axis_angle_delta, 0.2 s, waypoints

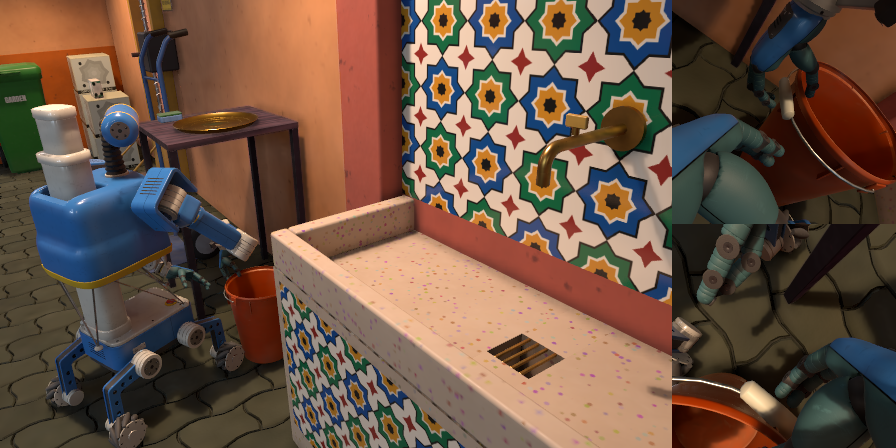R 428 -101 313, -4 -72 -69, 4 69 -73, 51, tips 15 14 124, 21 80 125, 4 80 125. L 261 -49 343, -19 -93 -31, -90 4 43, 96, tips 15 12 123, 21 -106 124, 4 -106 125. Base. Camera -940 -1659 1393, 74 55 -39, 57 -82 -5

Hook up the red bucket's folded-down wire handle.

right position: 0.0 -1.1 -0.6; rotation: 0.82 -0.50 0.29 0.2; gripper: 4.3; thumb: 0.0 0.6 -0.1; index: 0.0 -0.5 0.0; middle: 0.0 -0.4 0.0
left position: 0.0 0.0 0.0; rotation: 0.72 -0.69 -0.07 0.1
